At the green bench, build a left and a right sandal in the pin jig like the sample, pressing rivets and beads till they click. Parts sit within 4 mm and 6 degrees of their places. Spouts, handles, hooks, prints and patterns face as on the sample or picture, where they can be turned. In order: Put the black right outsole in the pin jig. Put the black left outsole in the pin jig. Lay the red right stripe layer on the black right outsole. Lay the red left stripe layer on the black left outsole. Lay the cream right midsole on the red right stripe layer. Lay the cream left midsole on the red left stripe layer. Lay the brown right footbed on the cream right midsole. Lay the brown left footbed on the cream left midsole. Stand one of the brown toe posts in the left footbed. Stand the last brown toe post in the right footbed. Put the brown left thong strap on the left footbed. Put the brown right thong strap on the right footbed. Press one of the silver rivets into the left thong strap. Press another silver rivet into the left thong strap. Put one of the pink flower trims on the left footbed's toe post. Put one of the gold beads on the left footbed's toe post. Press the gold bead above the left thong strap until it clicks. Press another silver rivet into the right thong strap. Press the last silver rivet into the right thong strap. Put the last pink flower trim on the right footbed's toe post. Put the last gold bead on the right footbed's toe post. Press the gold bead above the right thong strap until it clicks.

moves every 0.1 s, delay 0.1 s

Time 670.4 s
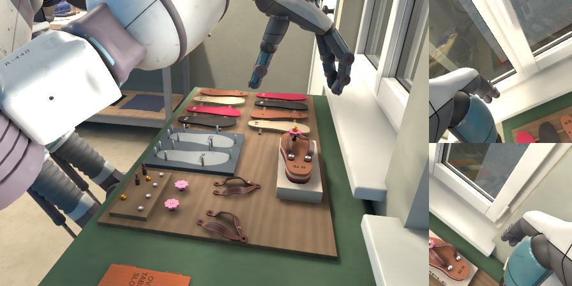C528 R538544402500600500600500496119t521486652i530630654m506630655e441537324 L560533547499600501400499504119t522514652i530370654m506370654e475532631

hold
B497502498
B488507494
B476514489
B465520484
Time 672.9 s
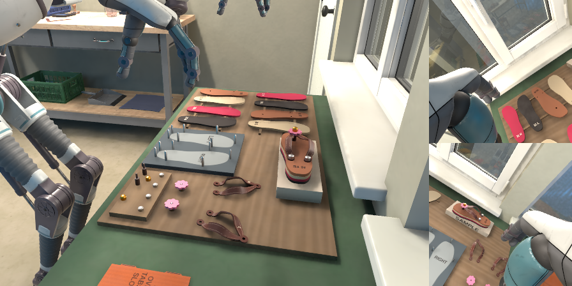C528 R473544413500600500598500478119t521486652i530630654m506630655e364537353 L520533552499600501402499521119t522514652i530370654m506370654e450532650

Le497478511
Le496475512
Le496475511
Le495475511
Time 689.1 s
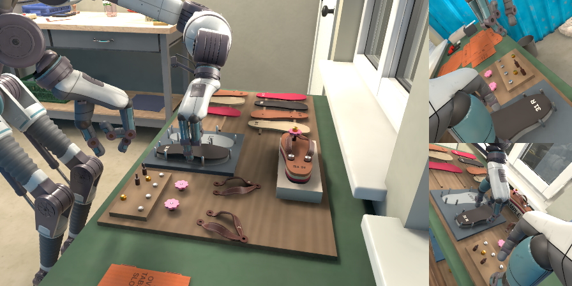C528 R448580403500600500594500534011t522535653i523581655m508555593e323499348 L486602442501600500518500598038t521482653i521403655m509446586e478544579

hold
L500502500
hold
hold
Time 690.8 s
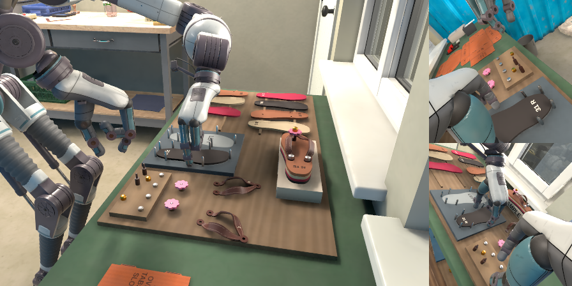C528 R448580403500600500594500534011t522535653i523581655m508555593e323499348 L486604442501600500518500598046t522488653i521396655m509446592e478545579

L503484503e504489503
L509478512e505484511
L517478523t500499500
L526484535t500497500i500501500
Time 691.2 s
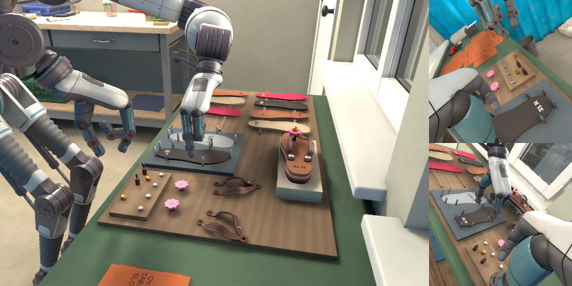C528 R448580403500600500594500534011t522535653i523581655m508555593e323499348 L490596447501600500518500598046t522488653i521396655m508446592e480540584

L532491541t500493500i501505500m500500498
L535497544t499500500i500499500m500500501
L535500544500499501500t500502500i500499500m500500501e495495532
L535501544e495494531
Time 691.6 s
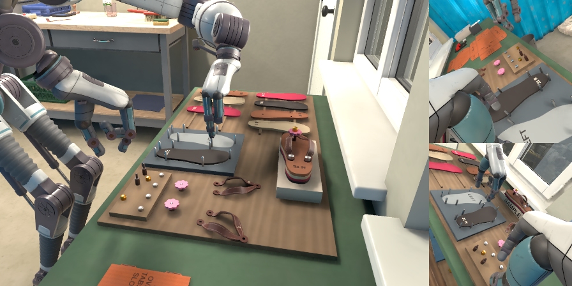C528 R448580403500600500594500534011t522535653i523581655m508555593e323499348 L501594462501600499518501598042t521484653i522398655m509446592e478539594

L534500544e494495528
L534500544e494496526
L535499544501499500500
L534501544501499500500
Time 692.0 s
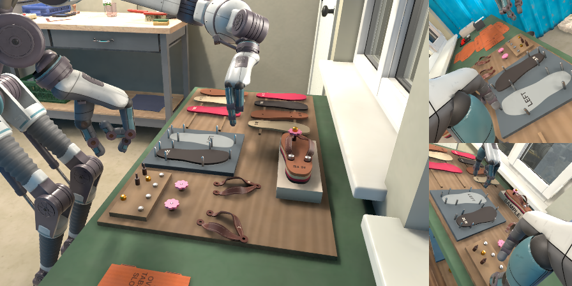C528 R448580403500600500594500534011t522535653i523581655m508555593e323499348 L515594481500600499517501598045t522486653i521397655m508446593e475537607

L534500543
L534501544e494495518
L534501544e495494516
L535499544500499499500e496494514
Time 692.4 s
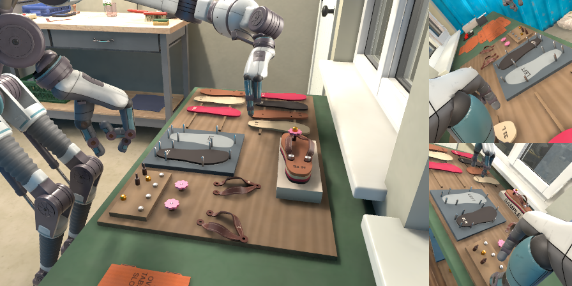C528 R448580403500600500594500534011t522535653i523581655m508555593e323499348 L531594502500600499517501599045t522486653i521397655m508446593e472535617

L534501544e496496513
L534500544501499500500
L534500543501499500500
L534501543
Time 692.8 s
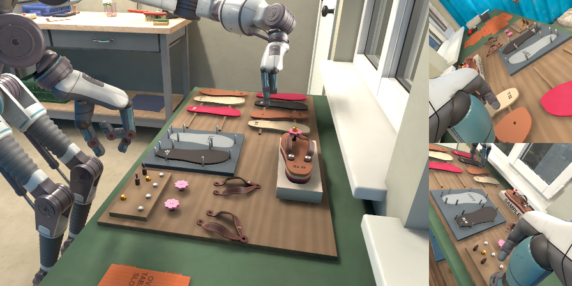C528 R448580403500600500594500534011t522535653i523581655m508555593e323499348 L545594520500600499515501599045t522486653i521397655m508446593e470534621

L532505542e501496501
L528509535
L522512527
L512517516501499500500
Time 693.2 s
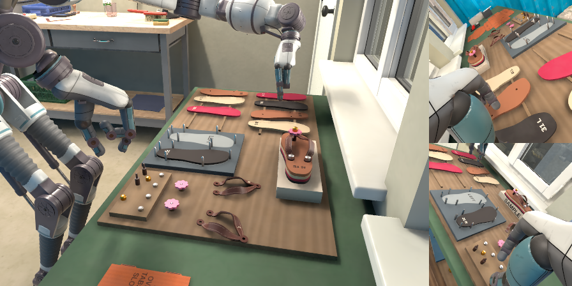C528 R448580403500600500594500534011t522535653i523581655m508555593e323499348 L555596534500600499515501599045t522486653i521397655m508446593e470533621

L506516507
L502510502
hold
hold
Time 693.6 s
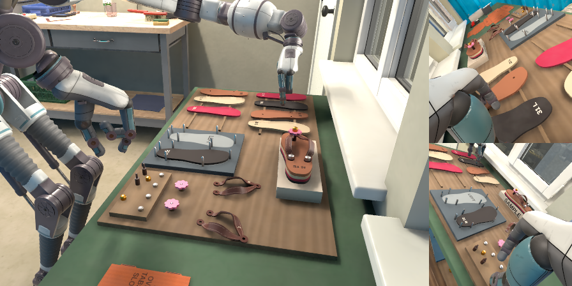C528 R448580403500600500594500534011t522535653i523581655m508555593e323499348 L558601538500600500514500599045t522487653i521397655m508446593e470536619

hold
L500501499
L500503498
L501505497500501500500
L501505497
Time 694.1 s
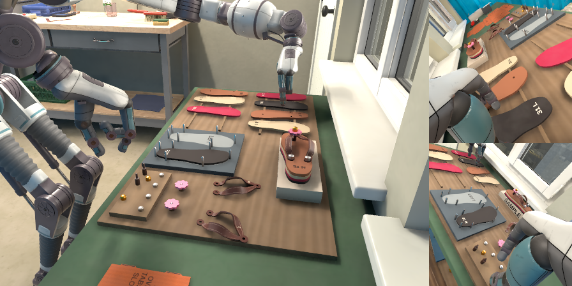C528 R448580403500600500594500534011t522535653i523581655m508555593e323499348 L558602537500600500514500599045t522487653i521397655m508446593e470536619

L500505498
L500505500
L500506500
L500506500
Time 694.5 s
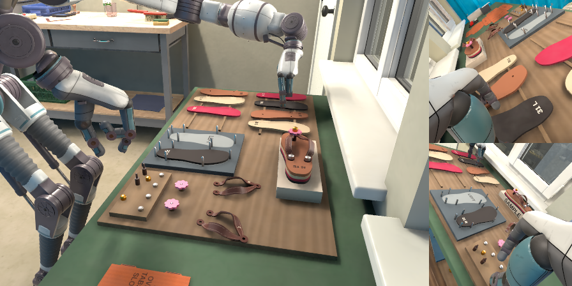C528 R448580403500600500594500534011t522535653i523581655m508555593e323499348 L558604536500600500515500599045t522486653i521397655m508446593e471537618

L500506500
L500505500
L500505500
L500505500
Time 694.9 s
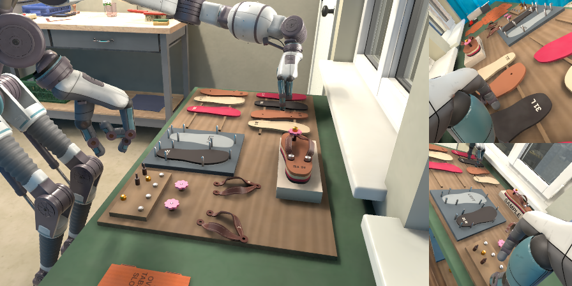C528 R448580403500600500594500534011t522535653i523581655m508555593e323499348 L558607536500600500515500599045t522486653i521397655m508446593e470538617

L500500500
hold
hold
hold
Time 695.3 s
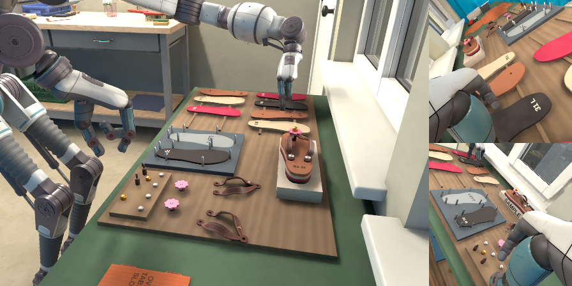C528 R448580403500600500594500534011t522535653i523581655m508555593e323499348 L558607536500600500515500599045t522487653i521397655m508446593e470538617

hold
Lt499500500
hold
L500501501
Li500499500
L500501501t500496500i500503500
Lt500495500i500504500
hold
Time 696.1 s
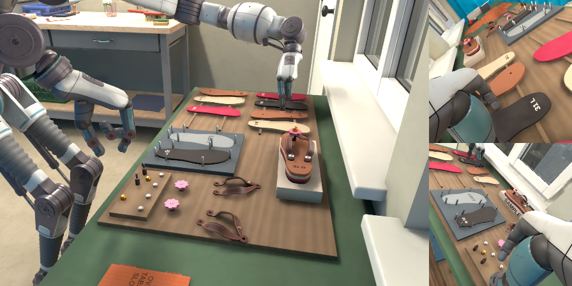C528 R448580403500600500594500534011t522535653i523581655m508555593e323499348 L558607537500600500515500599044t521486653i521397655m508446593e470538617

Lt500496500i500504500
Lt500496500i500505500
Lt500496500
Lt500499500i500502500
Lt500497499i500503499m500500497
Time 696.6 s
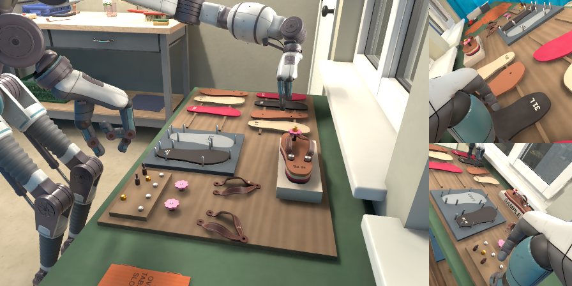C528 R448580403500600500594500534011t522535653i523581655m508555593e323499348 L558607537500600500515500599039t521483653i521402655m508446593e470538617

Lm500501496
Lt500496500i500504500
L500501500i501503500m500500496
hold
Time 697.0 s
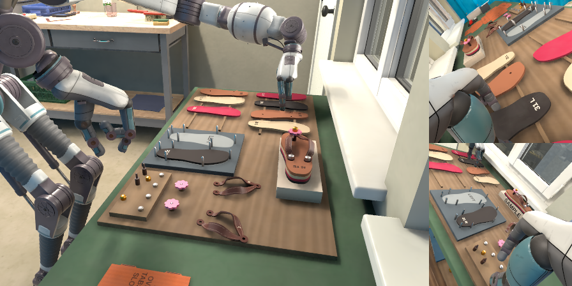C528 R448580403500600500594500534011t522535653i523581655m508555593e323499348 L558607537500600500515500599038t521483653i521403655m509447589e470538617

hold
hold
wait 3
L500495500
L500488500
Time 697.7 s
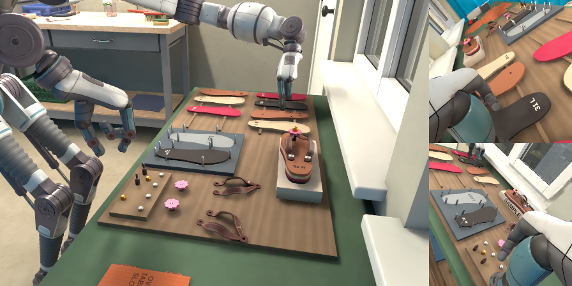C528 R448580403500600500594500534011t522535653i523581655m508555593e323499348 L558607537500600500515500599038t521482653i522403655m509446587e470538618

L498477497
L493471493
L483470483
L472476473e499491510
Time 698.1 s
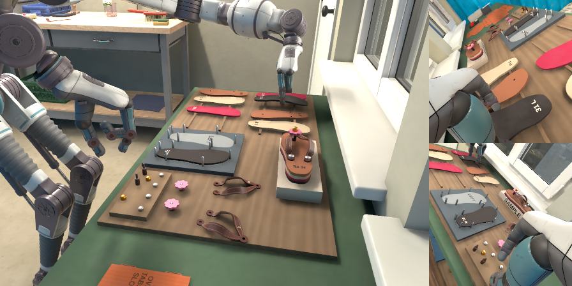C528 R448580403500600500594500534011t522535653i523581655m508555593e323499348 L557599536500600500515500599037t521482653i522403655m509446587e470536619

L464486465e498495508
L461493461e498500505
L459499459e499504500
L460500459499501501500e500505497
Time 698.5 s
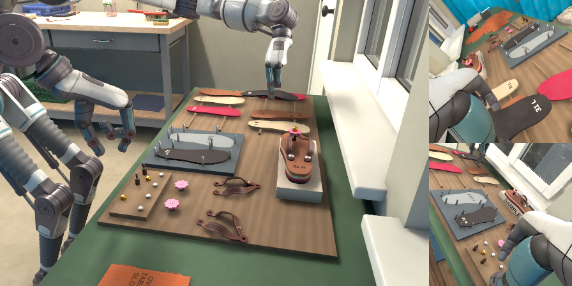C528 R448580403500600500594500534011t522535653i523581655m508555593e323499348 L541592520501600500515499599037t521482653i522403655m509446587e469534623

L460500460e501504495
L459501460t501496500i500504500m500500499
L459500459499501500500
L459500459
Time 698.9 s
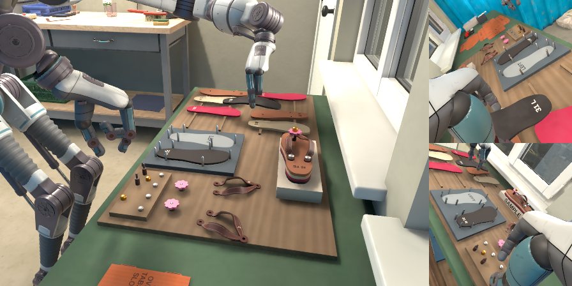C528 R448580403500600500594500534011t522535653i523581655m508555593e323499348 L527592505500600500516500599037t521482653i522403655m509446586e469535621

L459500460e505503486
L459500460e507502483
L460500460500501500500e507503480
L460501460e507505478
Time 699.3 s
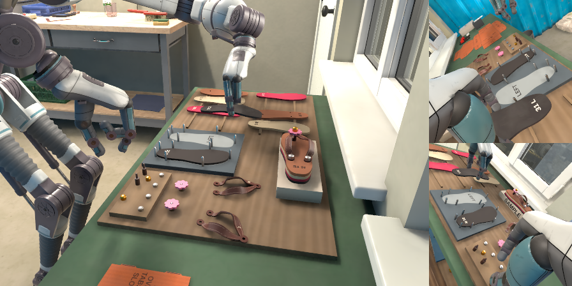C528 R448580403500600500594500534011t522535653i523581655m508555593e323499348 L510592488501600500516500599037t522482654i521403655m509446586e472537615

L463499463e506504478
L467500468e505505480
L476499477e504503485
L484500485499501501500
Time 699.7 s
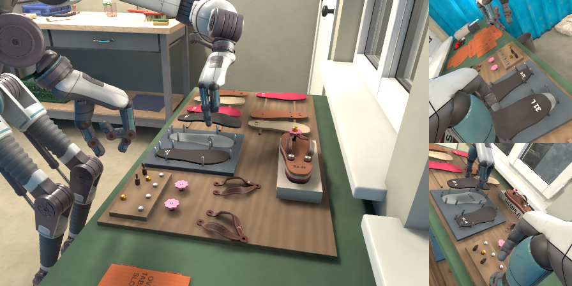C528 R448580403500600500594500534011t522535653i523581655m508555593e323499348 L494592471501600501517499598037t522482654i521403655m509446586e475539605

L493500493
hold
hold
hold
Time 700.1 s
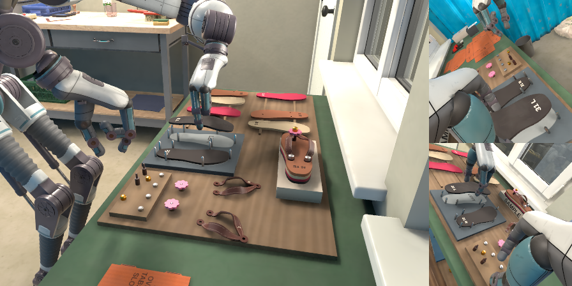C528 R448580403500600500594500534011t522535653i523581655m508555593e323499348 L491592468500600500518500598037t522482654i521403655m509446586e475539604

L500503500500501500500
L500508500500502500500
L500511500
L501512500
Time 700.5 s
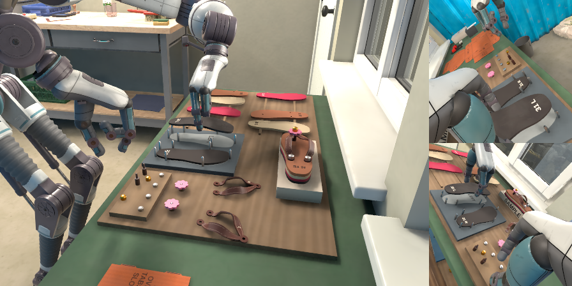C528 R448580403500600500594500534011t522535653i523581655m508555593e323499348 L491594468500600500520500598037t522482654i521403655m509446586e475541603

L501512500
L500512500
L500512500
L500512500
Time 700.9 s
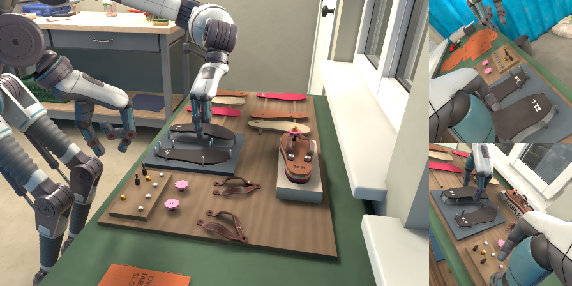C528 R448580403500600500594500534011t522535653i523581655m508555593e323499348 L491599468500600500520500598037t522482654i521403655m509446586e474543603

L500512500
L500510500t499496499
L500506500
hold
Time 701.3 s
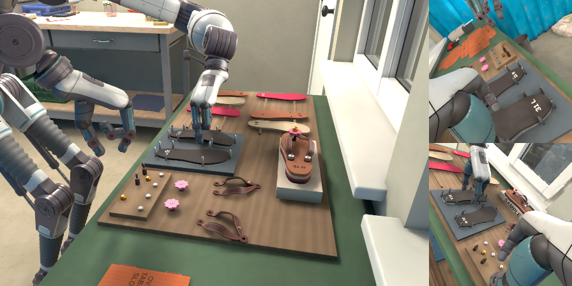C528 R448580403500600500594500534011t522535653i523581655m508555593e323499348 L491604468500600500520500598037t522482654i521403655m509446586e473545603

L500500500
hold
Lt500497500i500503500
Lt500499500i500501500
Lt500501500i500499500
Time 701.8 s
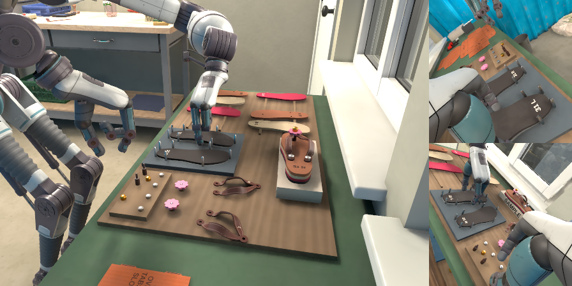C528 R448580403500600500594500534011t522535653i523581655m508555593e323499348 L491604468500600500520500598037t521482653i521403655m509446586e473546603

hold
Lt500501500i500499500
Lt500501500i500499500
Lt500504500i500497500
